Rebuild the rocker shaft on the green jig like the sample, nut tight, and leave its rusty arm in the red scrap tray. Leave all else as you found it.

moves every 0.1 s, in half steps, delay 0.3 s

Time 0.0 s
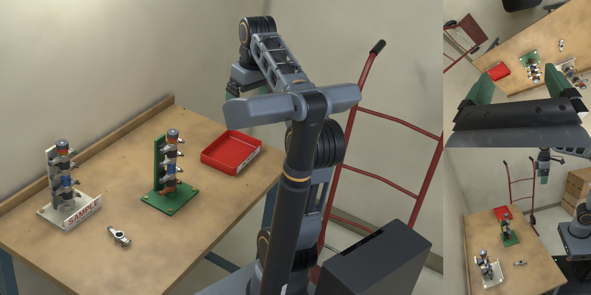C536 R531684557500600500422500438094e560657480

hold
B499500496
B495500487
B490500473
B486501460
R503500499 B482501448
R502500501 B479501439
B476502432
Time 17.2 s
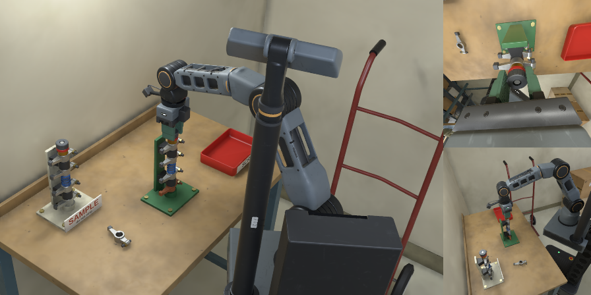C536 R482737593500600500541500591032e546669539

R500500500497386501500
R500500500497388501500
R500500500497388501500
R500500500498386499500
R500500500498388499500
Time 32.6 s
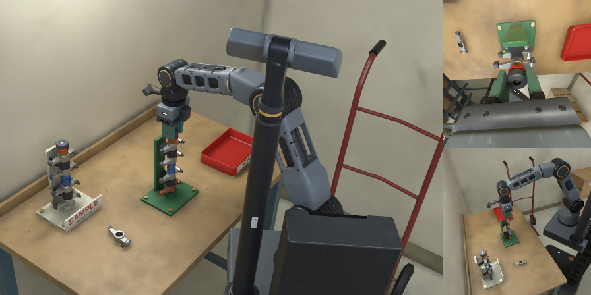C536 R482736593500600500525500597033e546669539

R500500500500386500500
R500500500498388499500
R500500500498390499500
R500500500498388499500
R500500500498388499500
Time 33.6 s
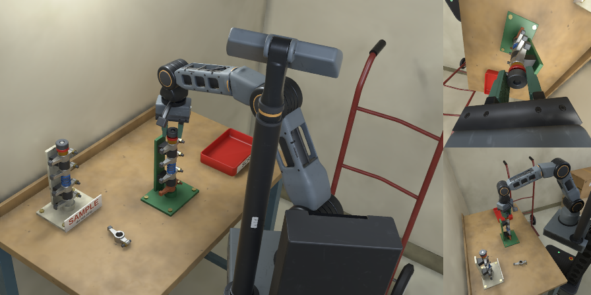C536 R482736593500600501404500474033e546668539

R500500500498388499500
R500500500498388499500
R500500500500388500500
R500500500500388500500
R500500500498388499500
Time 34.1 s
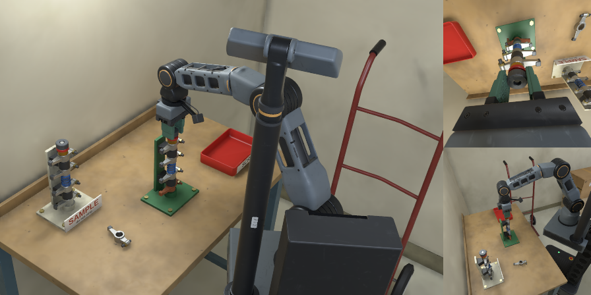C536 R482736593500600500474500403033e546669539

R500500500498388499500
R500500500498388499500
R500500500498388499500
R500500500498386499500
R500500500498386499500
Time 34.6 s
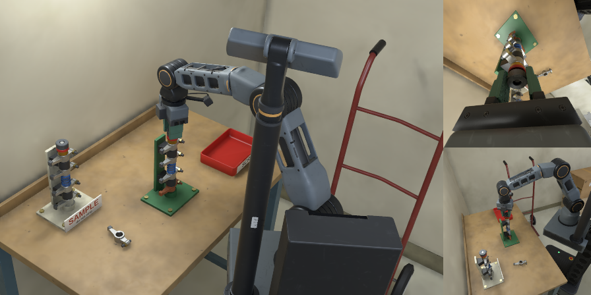C536 R482735593500600501562500422033e546668539

R500500500498388499500
R500500500498388499500
R500500500498388499500
R500500500498412499500
R500500500498456499500
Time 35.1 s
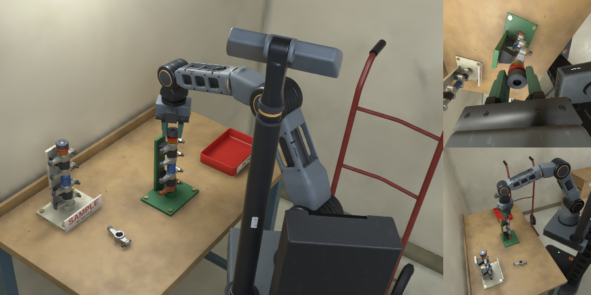C536 R482735593499600501597500525033e546668539

hold
hold
R500500500500500500511
hold
hold
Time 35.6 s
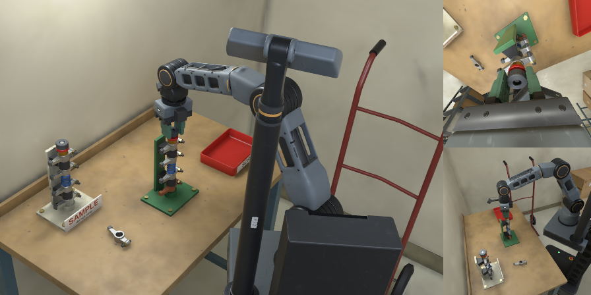C536 R482735593500600500579500561033e546669539

hold
hold
hold
R500500500500508500500
R500500500500546500500
R500500500501586498500
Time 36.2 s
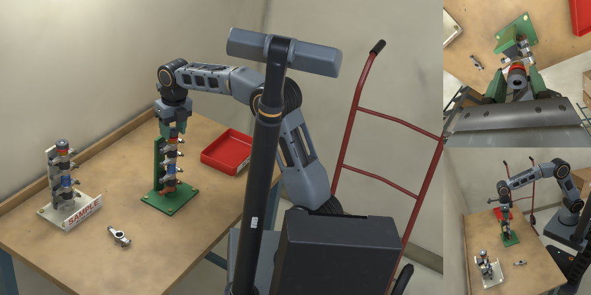C536 R482735593500600500579500561044e546669539

R500500500501604498500
R500500500500608500500
R500500500500610500500
R500498500500608500500
R500500500501608498500
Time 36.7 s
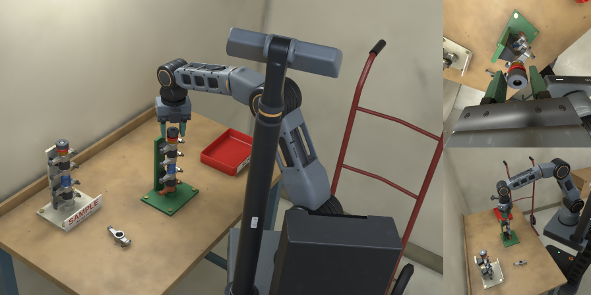C536 R482736593500600500600500493044e546669539

R500500500503610499500
R500500500502610501500
R501498498500610500500
R502500501500608500500
R500500500500610500500
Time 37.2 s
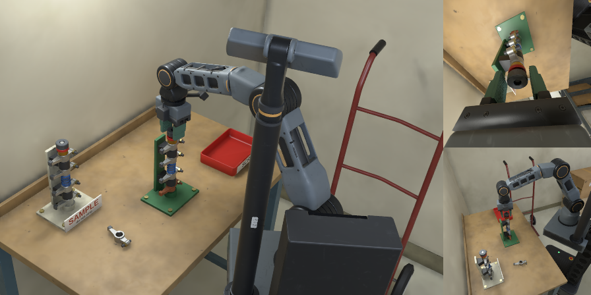C536 R482735593500600500555500417044e546669539

R500500500500608500500
R500500500500610500500
R500500500500608500500
R500500500501608498500
R500500500501608498500
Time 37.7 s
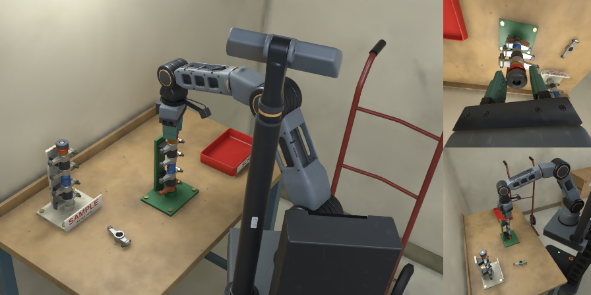C536 R482735593500600500450500414044e546669539

R500500500500610500500
R500500500502608501500
R502500501502608501500
R500500500500608500500
R500498500500610500500
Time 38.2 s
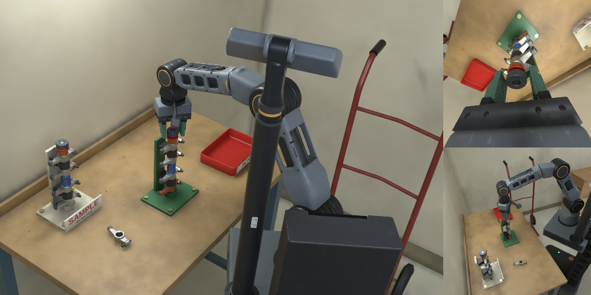C536 R482735593500600500401500487044e546669539

R500500500500610500500
R501500498500608500500
R500500500500608500500
R500500500501610498500
R500500500501610498500
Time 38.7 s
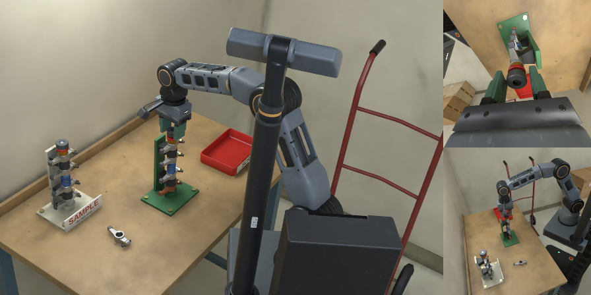C536 R482735593500600500436500577044e546669539

R500500500502600501500
R502498501502564501500
hold
R500500500
R500500500500500500460
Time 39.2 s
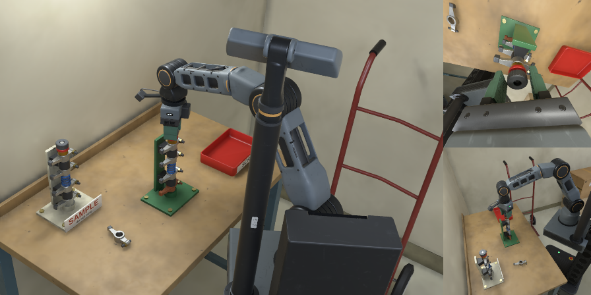C536 R482735593500600500526500597044e546669539

R500500500500500500460
R500500500500500500460
hold
R500500500500500500461
hold
R500500500500492500500
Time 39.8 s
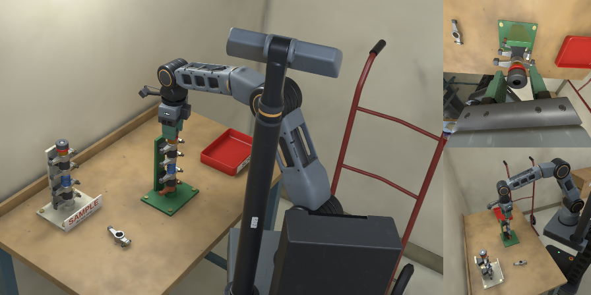C536 R482735593500600500530500595035e546669539

R500500500500456500500
R500500500500418500500
R500500500498400499500
R500500500498398499500
R500500500500396500500
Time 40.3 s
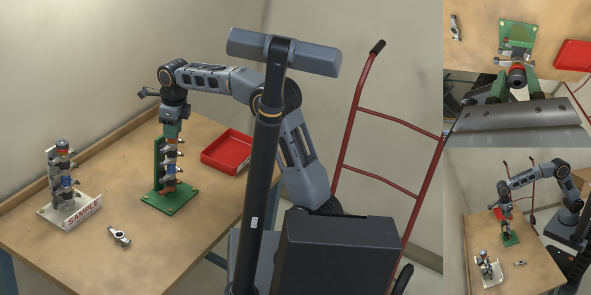C536 R482735593500600500499500600033e546669539

R500500500497396501500
R500500500497396501500
R500500500498396499500
R500500500498396499500
R500500500498396499500
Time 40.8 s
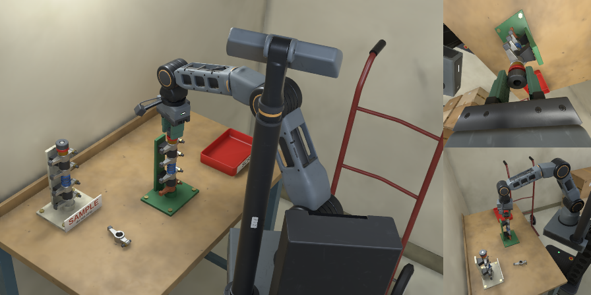C536 R482735593500600500424500564033e546668539

R499500502498396499500
R499500502498396499500
R499500502500396500500
R500500500500396500500
R500500500500396500500
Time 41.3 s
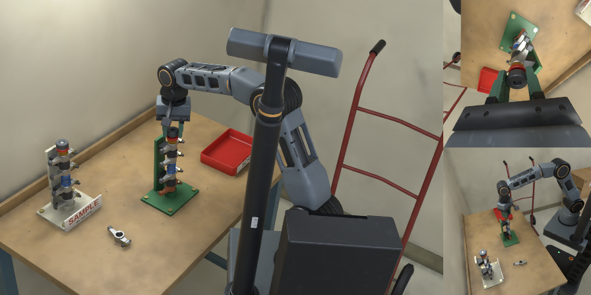C536 R482735593500600500407500464033e546669539

R500498500498404499500
R500494500500440500500
R500492500
R500492500
hold
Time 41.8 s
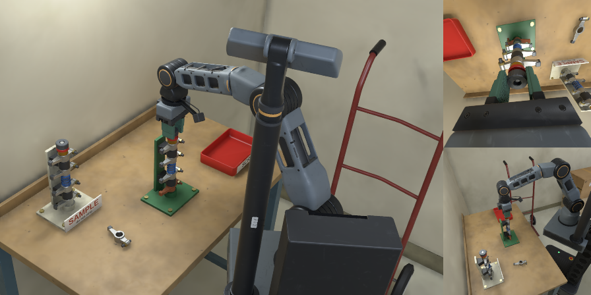C536 R482735593500600500462500408032e546669539

hold
hold
R498478499
R495458497500504500500
R481460493500514500500
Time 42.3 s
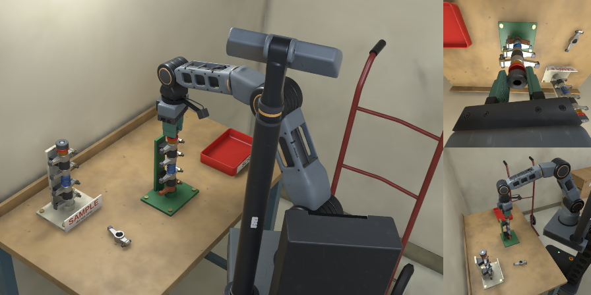C536 R482734593500600500465500406032e546668539

R467478490500526500500
R454506484498538499500
R448528481500546500500
R449546480500552500500
R451556481502554501500
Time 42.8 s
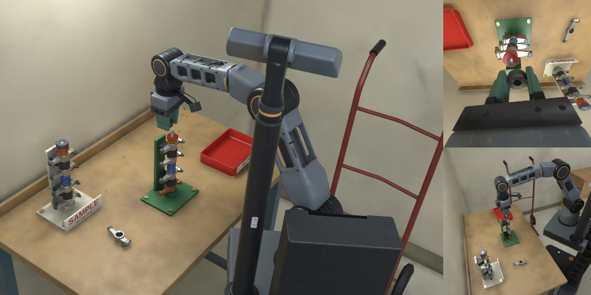C536 R474729590500600500445500417032e543670539

R457564482502554501500
R460568481500554500500
R463568483499554502500
R465568484501554503500
R471570486502554501500
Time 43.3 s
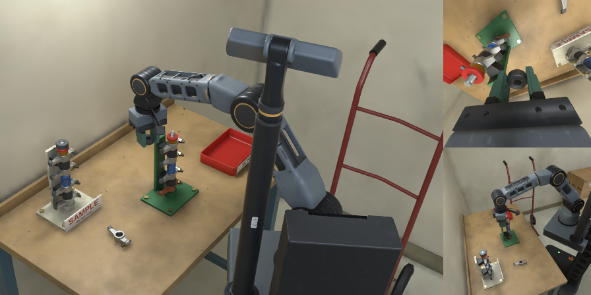C536 R463743585501600500414501449032e533677541

R474572485500554500500
R478574487500554500500
R480574486500554500500
R483576485502554501500
R485576489502554501500
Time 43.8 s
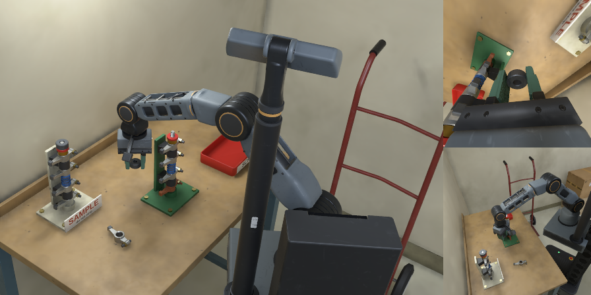C536 R455763581500600500400500498032e525685542

R487580490500554500500
R490582489499550502500
R493578491502538501500
R496568495502522501500
R498550499
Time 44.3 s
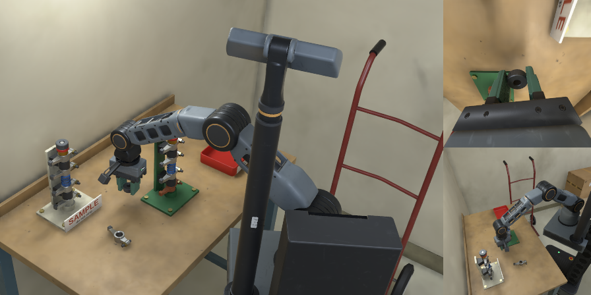C536 R451785578500600500411500546032e518695544

R500528500500502500518
R500510500
hold
hold
hold
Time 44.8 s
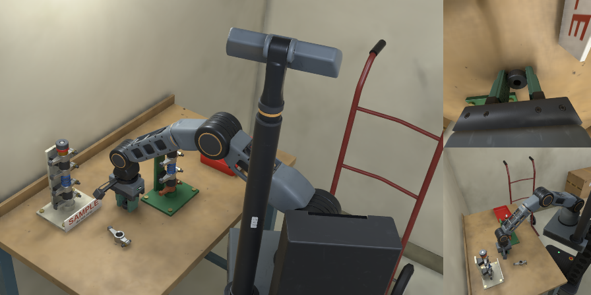C536 R450796577500600500416500555040e515701545

hold
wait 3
R502474501
R503446502
R505418508
R508404514
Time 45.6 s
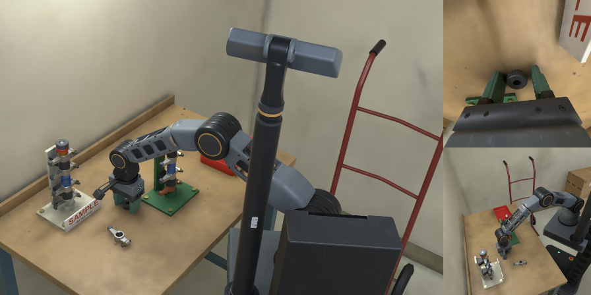C536 R451794577500600500416500555050e515700544

R510398518
R515396518
R518396520
R522396522
R527400521
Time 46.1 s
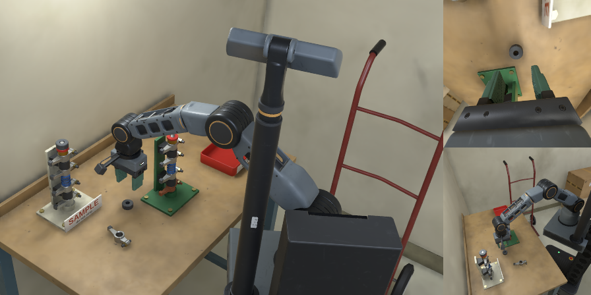C536 R453766581500600500416500555050e522688543

R534402520
R543406521
R553412520
R566420522
R573434522
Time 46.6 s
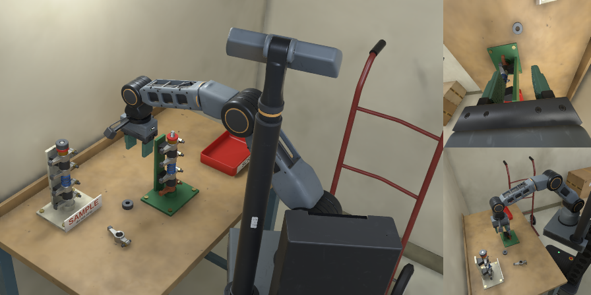C536 R463740587500600500416500555050e532678541

R571462521
R563492516
R542526511
R525548505
R510550503
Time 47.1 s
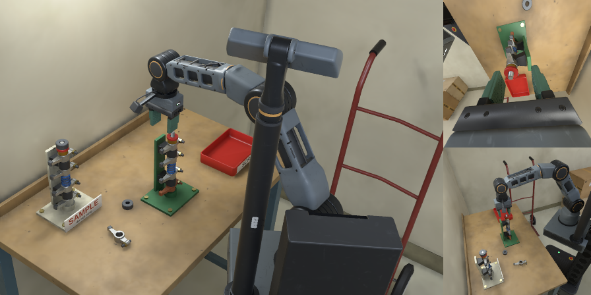C536 R480729592500600500416500554050e545669539

R503538502
R500520500
hold
hold
R500500500499500502460
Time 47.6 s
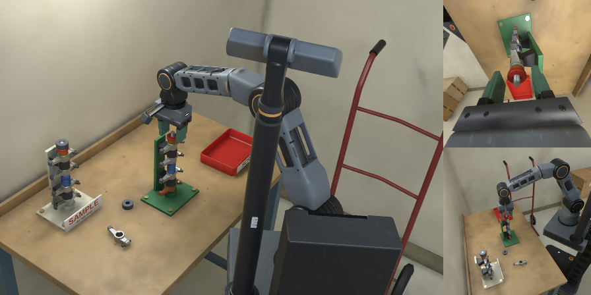C536 R482739593500600500416500555050e545669539

R500500500499500502460
R500500500500500500460
hold
hold
R500500500500500500460
hold
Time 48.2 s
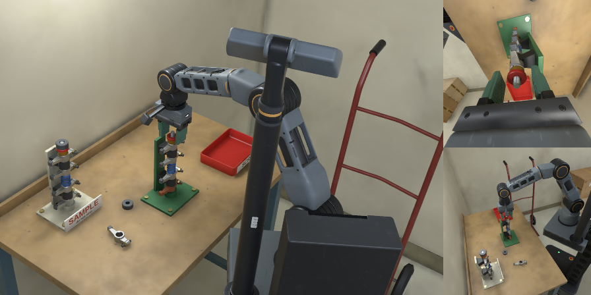C536 R482739593500600500416500555041e545669539

hold
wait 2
R500476500
R501454498
R500444496
R496450486
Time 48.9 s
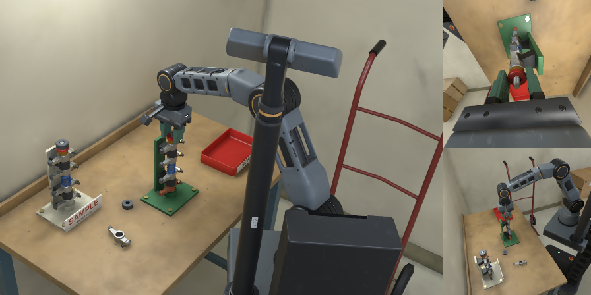C536 R482737593500600500416500555033e546669539

R492474465
R490504446
R488536433
R487562427
R488576430
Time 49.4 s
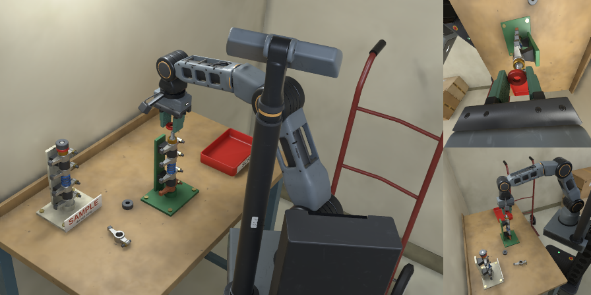C536 R481728587500600500416500555033e548666535

R488582433
R490584438
R491586441
R489590445
R486592448
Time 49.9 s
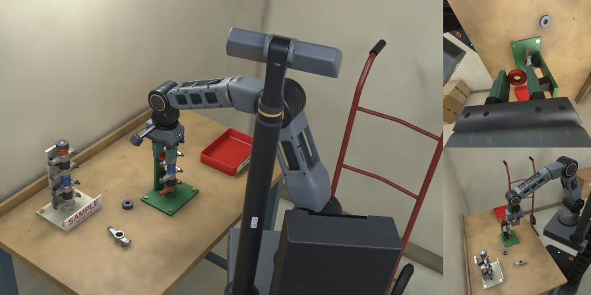C536 R477749567500600500416500555033e546666530

R487594451
R488594453
R489594456
R490594462
R493584473
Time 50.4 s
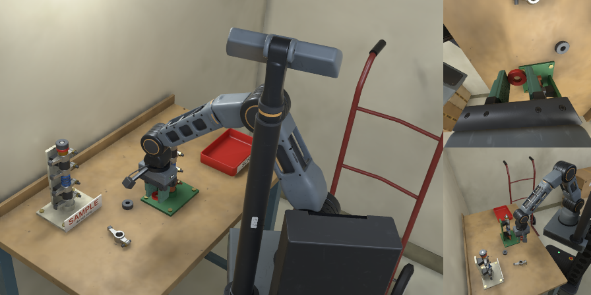C536 R474774554500600500416500555033e536671529

R497572485
R499550495
R498528499500500500517
R500510500
hold
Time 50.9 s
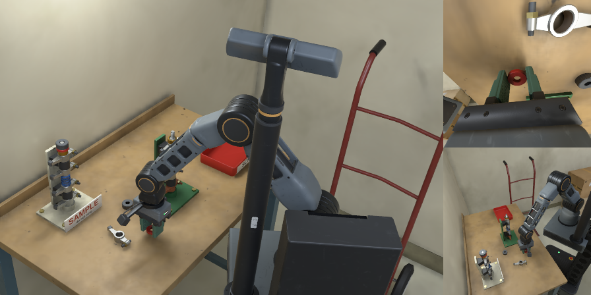C536 R472795547500600500416500555033e525680530

hold
hold
hold
hold
R500500500
